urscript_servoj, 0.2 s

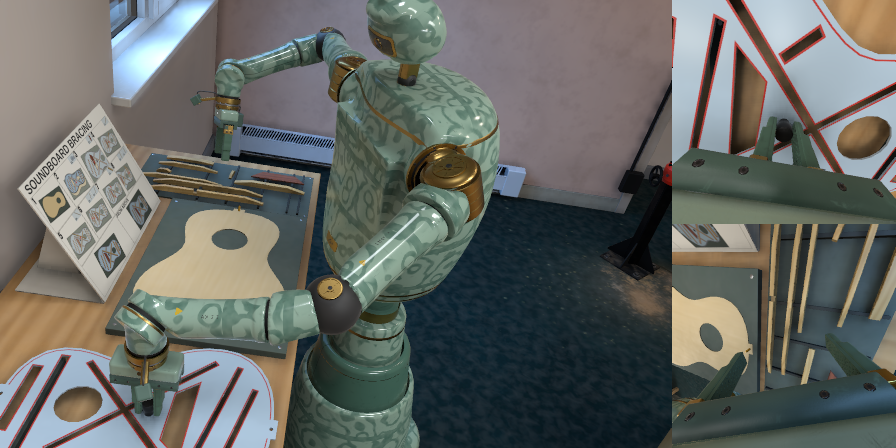R joints 100 105 -115 111 -101 75 -16, 298 -480 116, 13 31 -94, -5 -95 -32, 110. L joints 71 31 -77 56 101 -95 120, 580 286 42, 0 0 -100, 92 -39 0, 21. Torso joints 387. Base. Camera 647 1027 940, -37 -75 -55, -93 34 15
servoj([1.7473, 1.8386, -1.9992, 1.9358, -1.7563, 1.3040, -0.2874]) # right
rq_move(0) # right
servoj([1.2407, 0.5372, -1.3428, 0.9759, 1.7685, -1.6535, 2.0961]) # left
rq_move(206) # left
set_torso([0.387])
set_base([0.000, 0.000, 0.0000])

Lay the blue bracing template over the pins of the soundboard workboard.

servoj([1.7473, 1.8391, -1.9999, 1.9354, -1.7558, 1.3031, -0.2881]) # right
servoj([1.2773, 0.5825, -1.3440, 1.0946, 1.8174, -1.7323, 2.1722]) # left
rq_move(255) # left
set_base([0.000, 0.000, 0.0003])
